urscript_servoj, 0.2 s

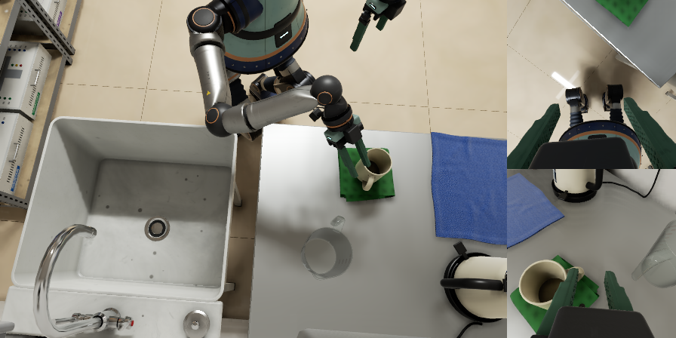R joints 90 34 -57 87 -127 92 -136, 627 -202 987, 72 0 -70, -2 -100 -1, 33. L joints 142 -7 -111 39 144 -115 48, 411 -1 1111, 0 0 -100, 0 -100 0, 80. Torso joints 152. Camera 659 -580 1853, -22 19 -96, 65 76 0
servoj([1.5762, 0.5851, -0.9960, 1.5223, -2.2108, 1.5972, -2.3800]) # right
rq_move(151) # right
servoj([2.4816, -0.1209, -1.9336, 0.6725, 2.5051, -2.0050, 0.8388]) # left
rq_move(0) # left
set_torso([0.152])

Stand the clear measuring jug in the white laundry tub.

servoj([1.6184, 0.6189, -1.0025, 1.4287, -2.2322, 1.6283, -2.3661]) # right
rq_move(138) # right
servoj([2.4818, -0.1211, -1.9336, 0.6733, 2.5051, -2.0045, 0.8393]) # left
